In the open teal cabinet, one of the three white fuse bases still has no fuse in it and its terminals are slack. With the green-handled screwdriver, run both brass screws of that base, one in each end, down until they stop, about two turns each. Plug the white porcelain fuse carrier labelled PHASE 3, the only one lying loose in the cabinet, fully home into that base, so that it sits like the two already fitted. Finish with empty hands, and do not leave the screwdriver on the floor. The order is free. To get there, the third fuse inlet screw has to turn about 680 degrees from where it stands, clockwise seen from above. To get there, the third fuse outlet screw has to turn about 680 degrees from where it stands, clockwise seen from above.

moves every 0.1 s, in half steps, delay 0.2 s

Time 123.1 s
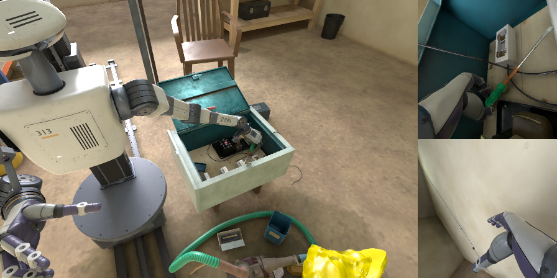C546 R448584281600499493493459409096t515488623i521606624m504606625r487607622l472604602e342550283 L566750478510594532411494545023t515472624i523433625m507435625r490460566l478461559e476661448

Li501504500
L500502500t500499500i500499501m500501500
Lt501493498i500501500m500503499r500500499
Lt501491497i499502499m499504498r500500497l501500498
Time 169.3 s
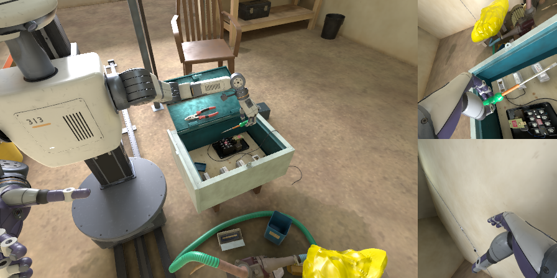C546 R448570281600499493494459409096t515488623i521606624m504606625r487607622l472604602e341536284 L545682458499598518436486575014t515470625i524441626m506440625r490458559l478459553e453640464

R500458500e500458500 L500460500e500458500
R500458500e500458500 L500458500e502458500
R500462500e502460498 L500460500e500458500
R500460500e500458498 L500458500e500458500
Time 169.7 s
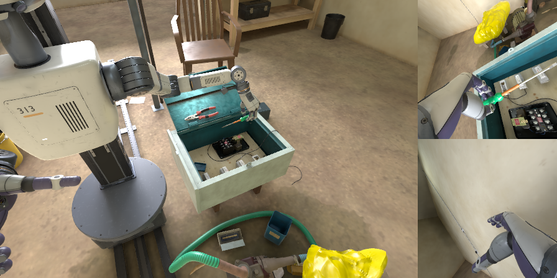C546 R448561281600499493493459409096t515488623i521606624m504606625r487607622l472604602e341527284 L545674458499598518436486575014t515470625i524441626m506440625r490458559l478459553e453632464

R500460500e500458498 L500460500e500458500
R500464500e504460498 L500464500e500460498
R500476500e506468494 L500474500e500468496
R500486500e504482496 L500486500e500480498
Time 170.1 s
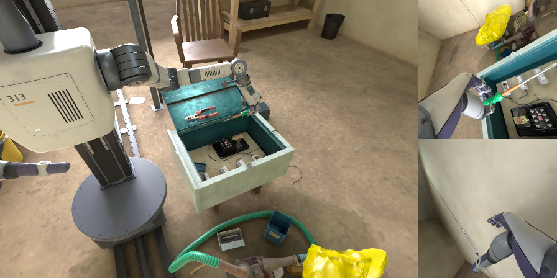C546 R448554281600499493494459409096t515488623i521606624m504606625r487607622l472604602e341521284 L545666458499598518436486575014t515470625i524441626m506440625r490458559l478459553e453625464

Le500494500
hold
hold
hold
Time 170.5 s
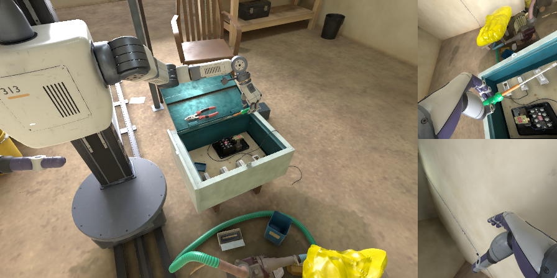C546 R448551281600499493494459409096t515488623i521606624m504606625r487607622l472604602e342517283 L545664458499598518436486575014t515470625i524441626m506440625r490458559l478459553e453621463

hold
B498500500
B491500500
B482500500
B471500500
